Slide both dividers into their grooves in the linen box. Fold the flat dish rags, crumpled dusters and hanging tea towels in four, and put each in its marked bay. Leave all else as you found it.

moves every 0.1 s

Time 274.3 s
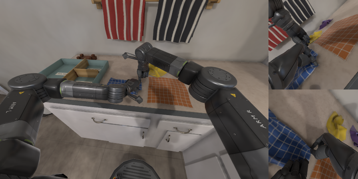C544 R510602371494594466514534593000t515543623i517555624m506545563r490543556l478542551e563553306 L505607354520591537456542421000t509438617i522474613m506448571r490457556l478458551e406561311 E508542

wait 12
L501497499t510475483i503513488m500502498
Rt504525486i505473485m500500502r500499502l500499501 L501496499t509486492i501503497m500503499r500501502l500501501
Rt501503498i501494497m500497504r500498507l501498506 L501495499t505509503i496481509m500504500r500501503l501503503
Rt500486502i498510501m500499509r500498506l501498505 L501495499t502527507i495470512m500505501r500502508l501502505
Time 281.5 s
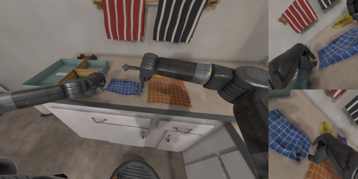C544 R514599360500600501505499600023t515520624i515573625m506544574r490540566l479539559e585551301 L451600363510588546481547414000t516462623i517445624m506457574r490460566l478461559e375557279 E508542

R501519500 L502514503m500500501r500500501
R501510499 L501507501t499507502r500500501
Ll500500501
hold
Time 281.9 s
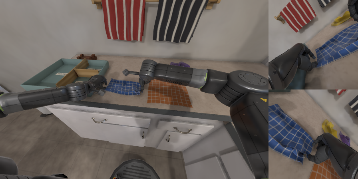C544 R514604360500600501505499600023t515520624i516573625m506544574r490540567l479539559e585554301 L451604363510588546481547414003t515466624i516440626m506456575r490460566l479461559e375558280 E508542

hold
hold
R501500498t500501500r500500499 L501500499
R501501497t500508499i500493499m500500499l500500499 L501501499
R502502496t500502500i499499500m500500501l500499500 L501502499
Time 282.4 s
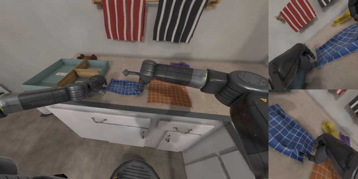C544 R514605360500600501505499600023t515521624i516573625m506544574r490540566l479539559e585554301 L451604364510588546482547414003t515466624i516440626m506456575r490460566l479461560e375559280 E508542

R502502496t500504501i499497501m500500501 L501502499
R502502496t500501500i500499500m500500501l500500501 L501502498
R502502496t501515497i502485497m500500498r500500498l500501499 L500502498
Rt500503499i500497499m499500500r500500501l501500500
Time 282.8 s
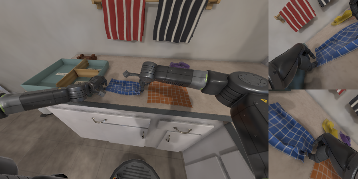C544 R514606359500600501505499600013t515528624i516566624m506543574r490540565l478539559e586555301 L451606363510588546481547414002t515466624i516440626m506456575r490460566l479461560e375559280 E508542

Rt501512497i501489497m500500498r500500499l501500499
Rt500493502i499506502m500500501r500500501l500500501 Lt500502501
Lt500503501
R500499499
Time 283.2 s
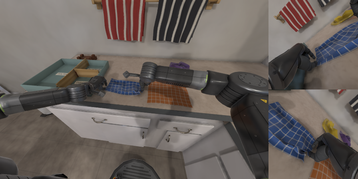C544 R514606359500600501505499600010t516529624i516565625m506543574r490540566l479539559e586555301 L451606363510588546481547414001t515465624i516440626m506456575r490460566l479461560e375559280 E508542

R500500499 L501500500t499504501
R501501499 L501501500
R501502499 Lt499505501
R501502499
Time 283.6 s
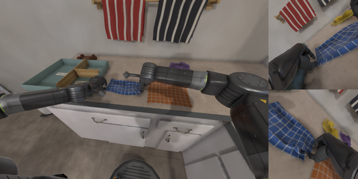C544 R514607359500600501505499600014t515526625i515567625m506543574r490540566l478539560e586555301 L451606364510588546482547414002t515465624i516440626m506456575r490460566l479461560e375559280 E508542

R501503499
Rt499500500i499501500 Lt499505501
L501502500t499506501
hold
R501503500t500499500i500501500
Lt499507502
Rt500499500
Ri500502500
L501503500t499508502
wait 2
Rt500501500
Rt500505499i500496499m500500499r500500499l501500499 Lt499509501
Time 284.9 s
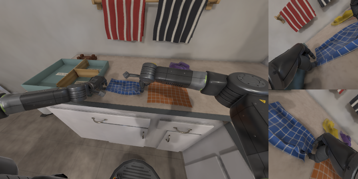C544 R514607359500600501505499600015t515526624i515568625m506543574r490540566l478539560e586555302 L451606364510588546482548414002t515465624i516440626m506456575r490460566l479461560e375559281 E508542

Rt501510498i501491498m500500497r500500497l501500497
R501503500499500500500t501510498i501491498
R501503500t501510498i501491498m500500497r500500497
R501503500t501510497i501490497m500500497r500500497l500500498 Lt499509502
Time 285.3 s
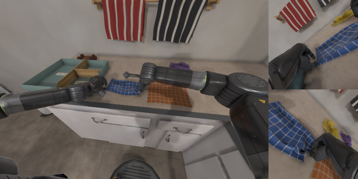C544 R514607359500600500505500600000t516537622i516558623m506543571r490540563l479539557e586556302 L451606364510588546482548414003t515466624i516440626m506456575r490460566l479461560e375559280 E508542

R501503499t501506499i501494499m500500497l501500498
R501503499t500500501i500500501m500500497r500500497l501501498
Rt500498501i500502501m500500497r500500497l500501498 Lt499509502
R501504499t499497501i499503501m500500497l500500498
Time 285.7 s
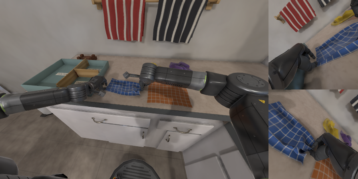C544 R514607359500600500505500600000t516539622i517556623m506544567r490540559l479540554e586556302 L451606364510588546482548414003t515466624i516440626m506456575r490460566l479461560e375559281 E508542

R501504499499500500500t499497501i499503501r500501499l500500498 Lt499510502
Rt499495502i499504502m500500501r500501501l500500501
Rt499493503i499508503m500500509r500500508l500499507
Rt499490503m500500506r500500505l500499504
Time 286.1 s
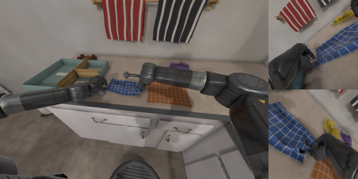C544 R514607359500600500505500600000t515538623i516557623m507543568r490540561l479540555e585556302 L451606364510588547482548414003t515466624i516440626m506456575r490460566l479461560e375559281 E508542

Rt499494502i499505502m500500506r500500505l500499505
Rt500501500i499501500l500500501
R502505500t501508498i501495498m500500499r500500499l500500499
Rt502514495i502488496m500500497r500500497l501500497
R502504500t502521492i503481493l501501497
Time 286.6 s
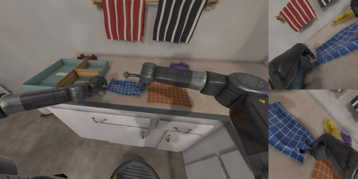C544 R514607359500600500505500600000t516540622i517556623m507543572r490540564l479539558e585556302 L451606364510588547482548414003t515466624i516440626m506456575r490460566l479461560e375559281 E508542

Rt504528485i505474486m500500497r500500497l501501497 Lt499511503
Rt505532482i507470482m500500497r500500497
R501504499t505534480i507469481m500500497l500500498
Rt506534480i507469481m500500497r499500497l500500498
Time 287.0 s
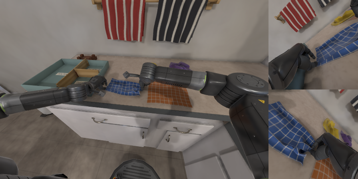C544 R514607359500600500505500600000t514541622i517553623m507543568r491540560l479540554e585556302 L451605364510588547482548414003t515466625i516440626m506456575r490460566l479461560e375559281 E508542

Rt507536479i507468480m500500497l500500498 Lt499511501
Rm500500497r500501497l500501498
R502504498t508537479i507469480m500500497r500501498 Lt499512501
R502504499t509536479m500501498l500501499
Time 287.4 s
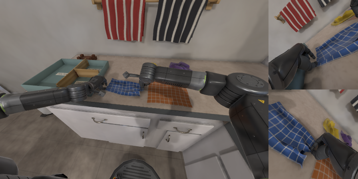C544 R514607359500600500505500600000t511543622i517551622m507543565r490541557l479541552e585556302 L451605364510588547482548414003t515466624i516440626m506456575r490460566l479461560e375559281 E508542

Rr500501499l500501499
Ri507469479m500501499
Rt511534479r500501499
Rr499501499
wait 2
R502500499r500501500
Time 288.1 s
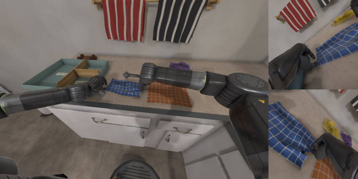C544 R514607359500600500505500600000t510545621i517551623m507545563r490542556l478542551e585556302 L451605364510588547482548414003t515467624i516440626m506456575r490460566l479461560e375559281 E508542

R502495499
R501487500
R500480501 L500503499
R500476501
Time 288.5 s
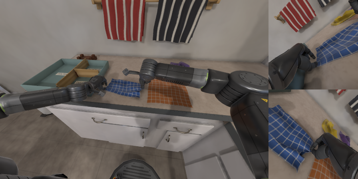C544 R514603359500600499505501600000t510545621i517551623m507545563r490543556l478542551e585554301 L451605364510588546482548414004t515467624i516440626m506456575r490460566l479461560e375559280 E508542

R500475501
R500475501 L501503499
R500475501
R500474503e496486500 L501503497
